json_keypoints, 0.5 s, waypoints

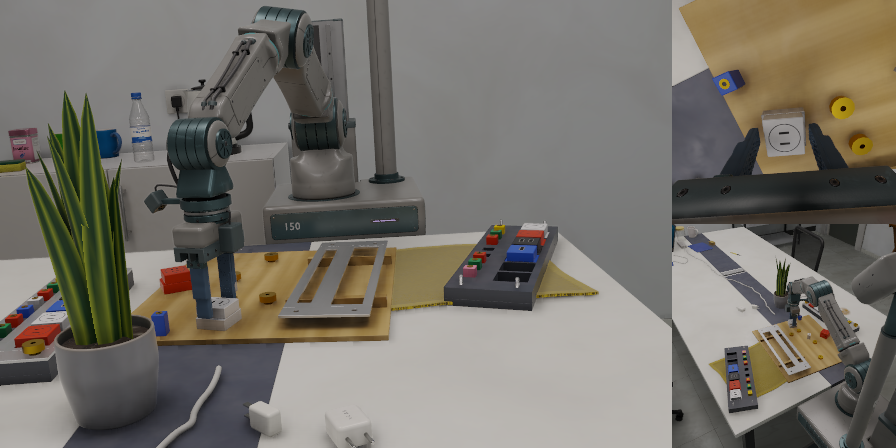R 704 -127 42, 0 0 -100, -94 33 0, 55. Base. Camera 1643 87 355, -97 -4 -22, -3 100 -7
{"arm": {"points": [703.7, -127.2, 161.8, 739.6, -139.7, 42.0, 668.6, -114.7, 41.7]}, "base": [0.0, 0.0, 0.000]}

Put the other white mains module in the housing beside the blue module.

{"arm": {"points": [704.4, -127.3, 169.8, 728.4, -135.4, 49.8, 679.9, -119.0, 49.9]}, "base": [-0.2, 0.0, 0.000]}
